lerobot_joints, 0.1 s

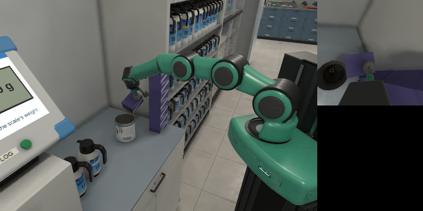R joints 58 72 12 34 -49 45 29, 318 -680 229, -24 -64 -73, -75 -36 55, 0. Torso joints 801. Camera 563 440 816, -28 -82 -49, -95 31 1
{"j1.pos": 57.8, "j2.pos": 72.2, "j3.pos": 11.9, "j4.pos": 33.8, "j5.pos": -49.5, "j6.pos": 45.0, "j7.pos": 29.1, "grip.pos": 0, "t1.pos": 801.5}

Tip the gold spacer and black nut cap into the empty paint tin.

{"j1.pos": 56.3, "j2.pos": 63.1, "j3.pos": 17.8, "j4.pos": 41.5, "j5.pos": -49.3, "j6.pos": 42.6, "j7.pos": 32.4, "grip.pos": 0, "t1.pos": 801.6}
